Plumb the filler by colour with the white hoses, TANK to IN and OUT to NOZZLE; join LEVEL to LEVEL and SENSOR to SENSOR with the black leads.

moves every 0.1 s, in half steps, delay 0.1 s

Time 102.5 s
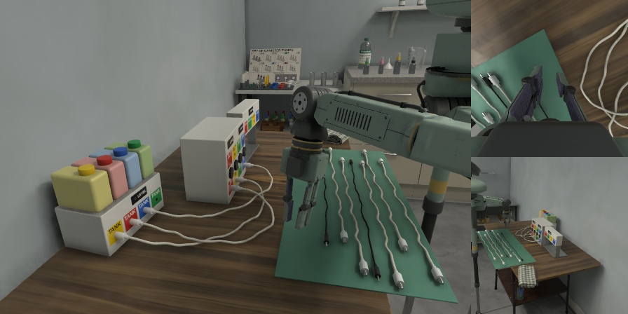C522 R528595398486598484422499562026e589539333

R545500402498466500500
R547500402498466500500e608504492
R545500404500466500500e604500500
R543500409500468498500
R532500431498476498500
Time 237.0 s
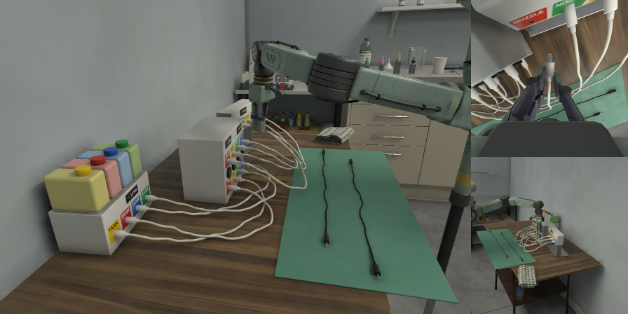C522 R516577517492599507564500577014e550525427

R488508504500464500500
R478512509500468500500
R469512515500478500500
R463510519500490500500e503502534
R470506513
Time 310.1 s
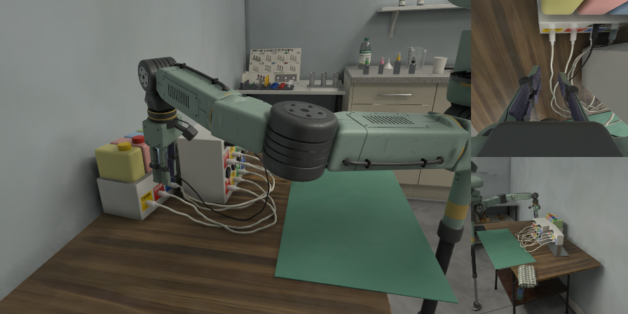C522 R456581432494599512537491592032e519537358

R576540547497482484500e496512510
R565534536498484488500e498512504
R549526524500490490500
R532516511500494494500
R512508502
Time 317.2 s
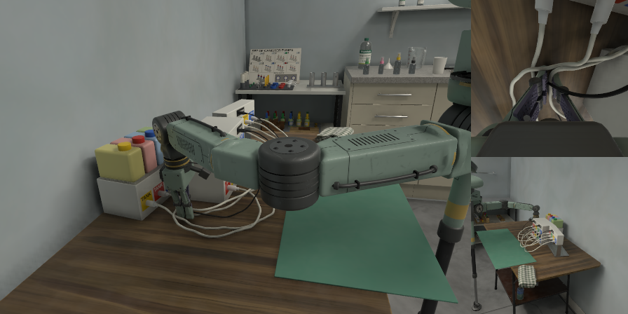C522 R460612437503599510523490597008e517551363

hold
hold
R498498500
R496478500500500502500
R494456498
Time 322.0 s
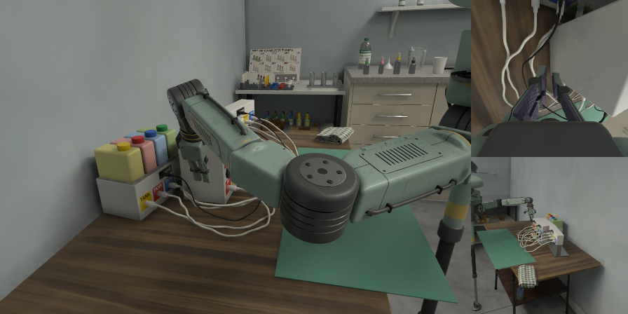C522 R473588443502590543528458586005e523552345

R503548526502500500500
R503546526
R501544524
R501536522
R503526520
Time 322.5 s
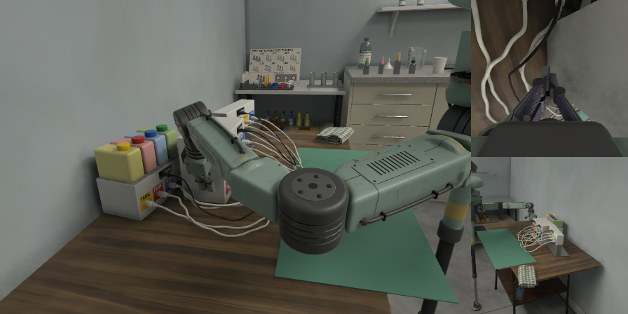C522 R474600450503589545528456585000e523559348

R503514518
R503504516
R506498514
R510496514
R513494518e496488506
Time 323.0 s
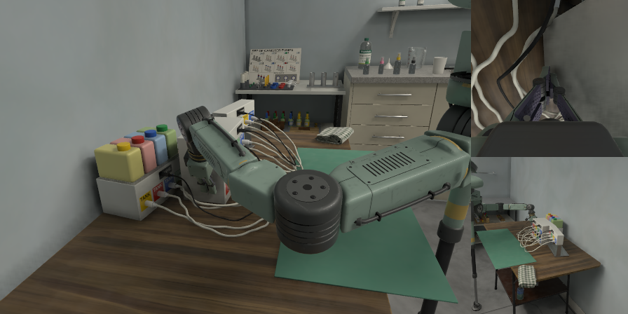C522 R475603453502590544528457586000e522561351

R517492523e496492508
R521492525e496498510
R523492527
R525494529
R527494529
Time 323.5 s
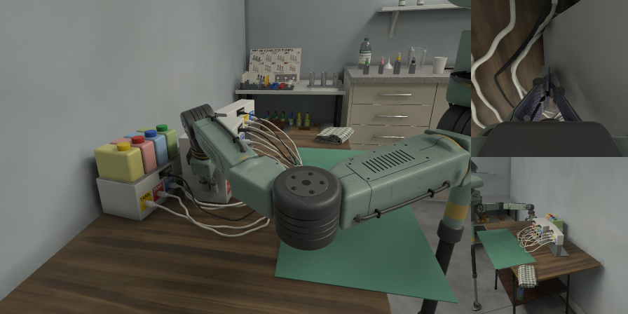C522 R476602454501591543528459587000e521559351

R531494529
R533494531
R533494533
R535494533
R535494533
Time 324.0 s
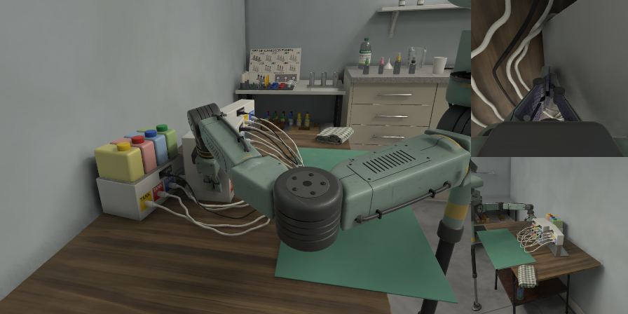C522 R479602454500591542526459588000e522559350

R535494533
R531494533
hold
hold
R517496521
R512498508
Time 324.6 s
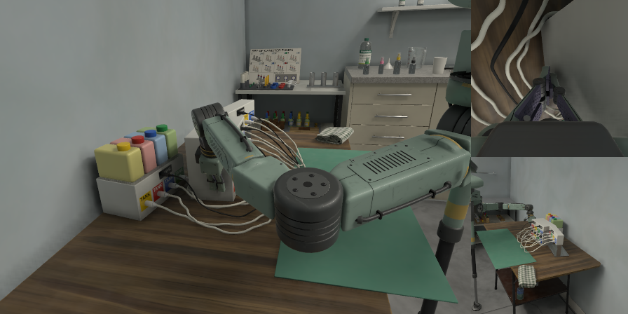C522 R481602455500591542526460588000e522559350

R506498498
R500496488
R497482478e507494482
R493464470e507476476
R495442466e507472476
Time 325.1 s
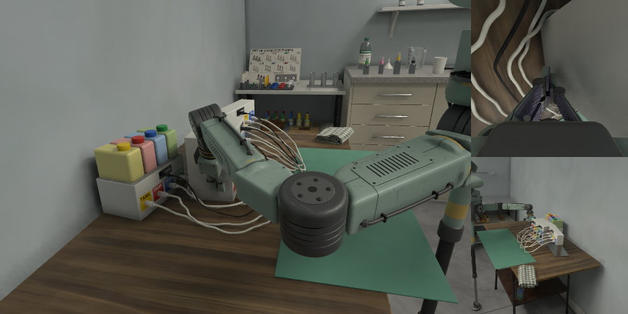C522 R481601453502590544528457586000e523560348

R497432464e507472478
R489434462500502502500e507472480
R477440459502502504500e509472478
R449462456504504508500e509486482
R422488453508506514500e506502488
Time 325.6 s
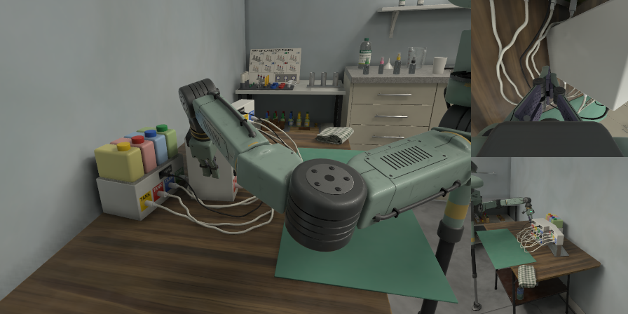C522 R476583441500589546530456585000e525552340

R406504455509506518500
R402512455509506522500
R401514457507506522500
R399514456507506522500e498512508
R401514457509506522500e496512512
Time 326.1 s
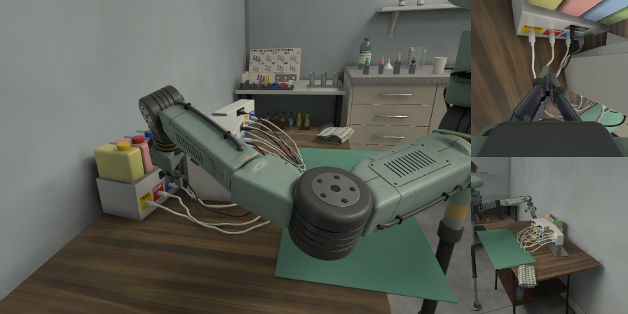C522 R451584429489584553543456579000e525556341

R401514459509506522500e491512520
R409520469507504520500
R421528481505504516500
R446536504504502512500
R469540525
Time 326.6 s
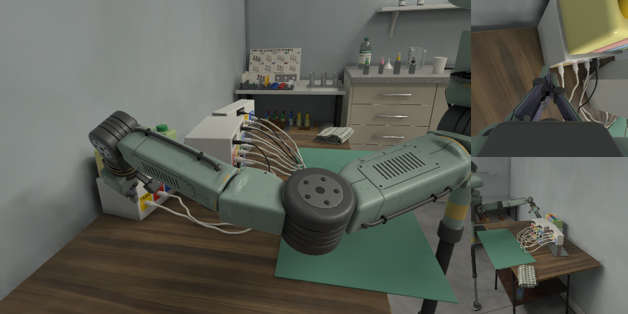C522 R429589420479578559554458573000e523559347

R481542537
R487542540
R491538536
R493532530
R495520516
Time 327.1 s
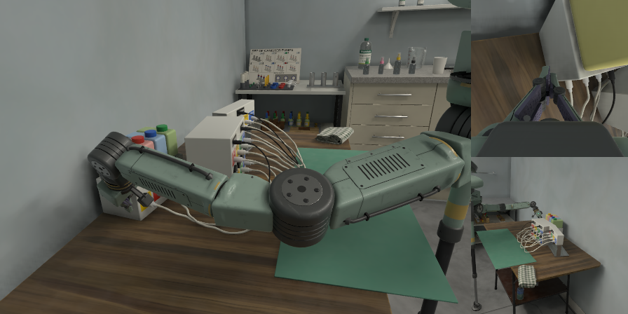C522 R423600429477577560555459573000e520563357

hold
hold
hold
R504500508e500492496
R506500514e500494498
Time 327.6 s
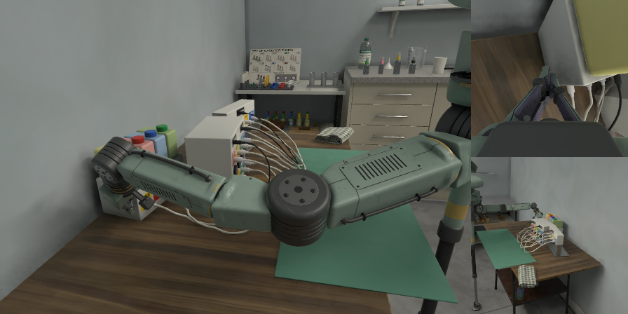C522 R423602431477577560555460573000e520564358

R505498516
R506498514
R505496516
R507496520
R509494524
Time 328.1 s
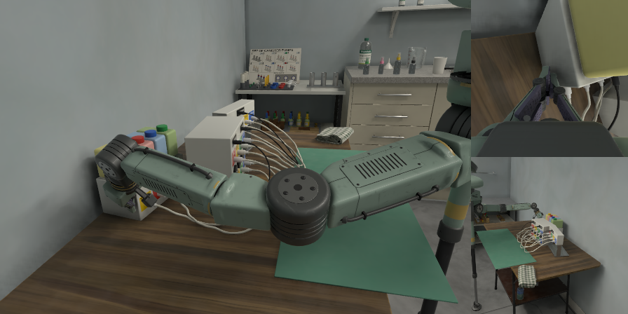C522 R424602433476577559554460574000e520563358

R511492530
R513490536
R517490541
R514490545
R514490547
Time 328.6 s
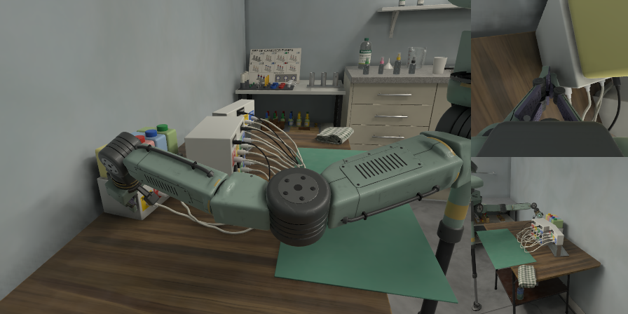C522 R424602433476578557554462575000e520563358

R516490551508504500500
R516490553
R518490555
R518490559
R520490561
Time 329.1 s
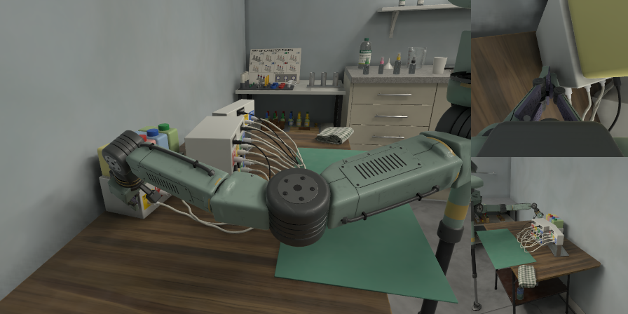C522 R425602435475579556554463576000e520563358

R520490563
R522490565
R522490567
R522490565
hold
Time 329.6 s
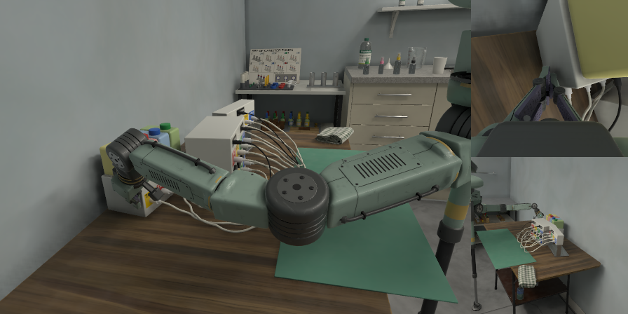C522 R426602437475579556554463576000e519563358

hold
hold
hold
hold
hold
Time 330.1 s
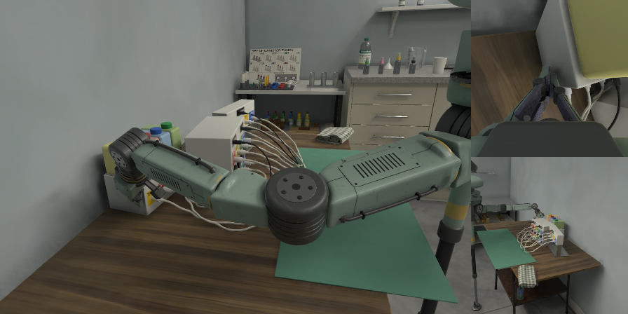C522 R427602440475579557554462576000e519564359

hold
hold
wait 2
R513492536
R515492541
R515492543
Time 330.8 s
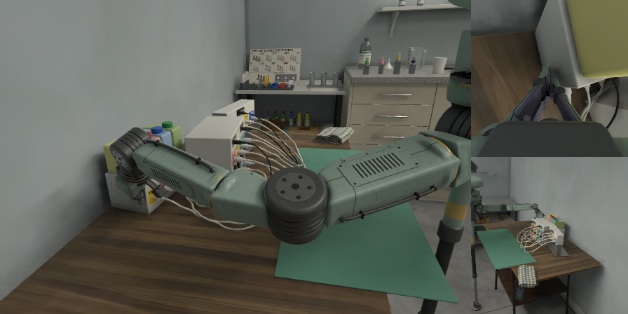C522 R427602441476578557554462575000e519564360

R516492547
R516492547
R516492547
R516492545
hold
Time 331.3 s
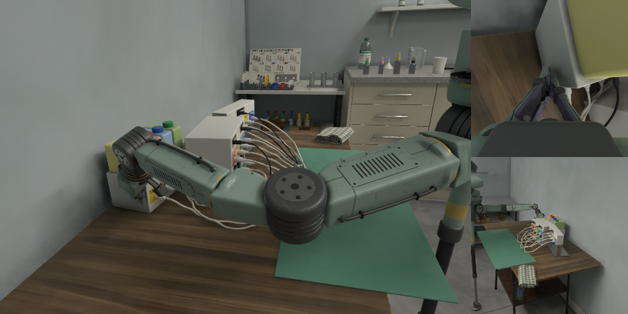C522 R427602443475578557553462575000e519564360

hold
hold
R509494524
R506494512e498498502
R502496500
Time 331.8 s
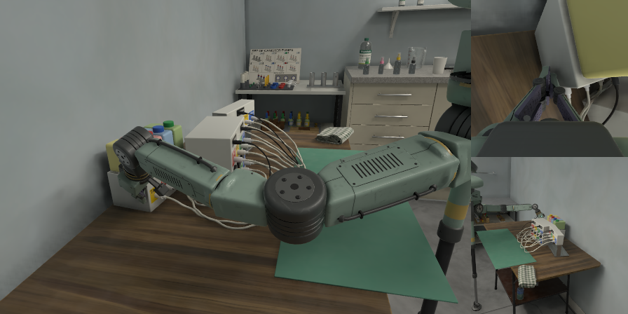C522 R428602444476578558554461575000e519564360

R498496488
R499490476
R499482464
R510460454
R522436445500500500522
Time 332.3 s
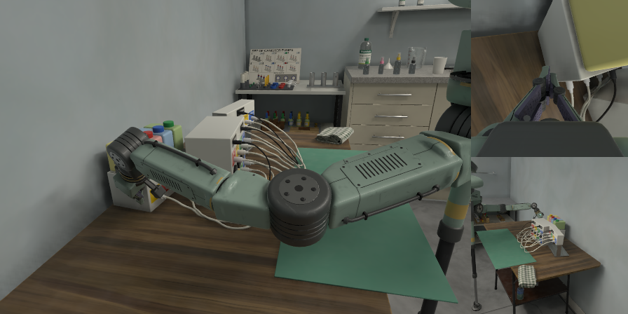C522 R428599438477577560555460573000e520564358

R540428443496498498500e518464435
R558434446490496494500e522458433
R582450457484494489500
R597466469478492487500
R605480480477492485500
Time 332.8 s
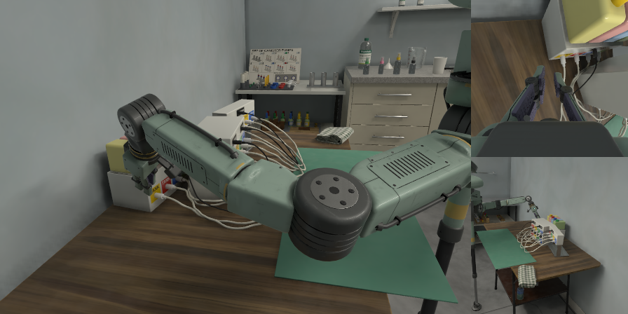C522 R443583424478582552550464578021e526556340

R609484484477492485500e523458459
R608488488478492485500e517456465
R610490494478492485500e517462475
R610498504478492487500e510464486
R610502512480492487500e504466496
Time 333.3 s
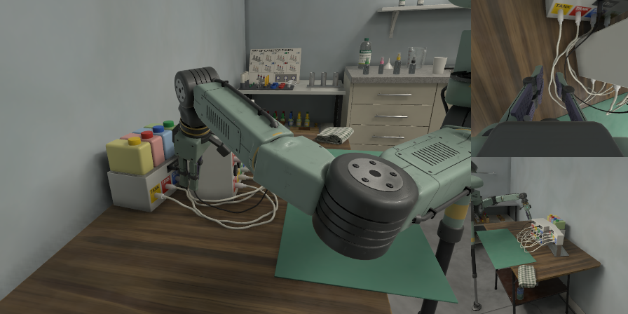C522 R472579421484593533540475588022e532547329

R609506520482494487500e502472498
R605508526486496490500e496478508
R605512530486496492500e492478514
R605512532486494492500e487476520
R609512532486494490500e483474529
